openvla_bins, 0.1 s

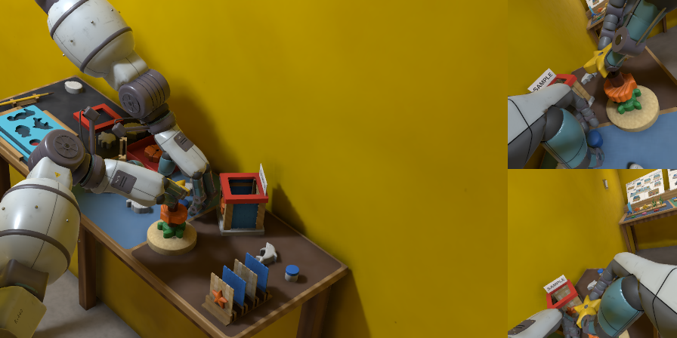R -166 40 1687, 41 14 90, 80 40 -43, 15, tips 22 32 153, 23 81 155, 9 55 82. L -153 69 1844, -9 81 58, -90 -32 30, 38, tips 21 -29 153, 34 -87 155, 9 -87 155. Base. Camera 1166, 10 -81 -58

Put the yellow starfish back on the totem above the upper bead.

128 130 129 128 128 128 0 128 128 128 128 128 128 128 128 128 128 128 128 128 128 128 81 128 128 128 128 128 128 128 128 128 128 128 128
